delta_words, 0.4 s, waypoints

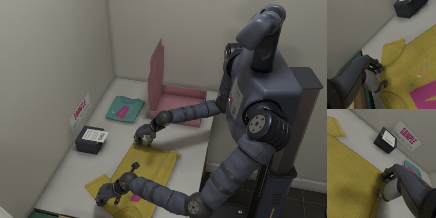R -98 1228 1218, 0 100 0, -94 0 34, 28, tips 15 27 124, 21 69 125, 4 71 125, -13 71 121, -28 73 109. L -223 1228 882, 0 100 1, 94 0 -35, 29, tips 15 -26 124, 21 -70 125, 4 -71 125, -13 -71 122, -27 -73 109. Base. Camera 1264, 0 63 77, 100 0 0

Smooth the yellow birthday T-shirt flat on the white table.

R down 17 near 1 tipaway 0 open 4t500497500i500501500m500500500r500500500l500500500 L right 1 down 17 near 1 tipaway 0 open 3t500504500i500498500m500501500r500500500l500500500
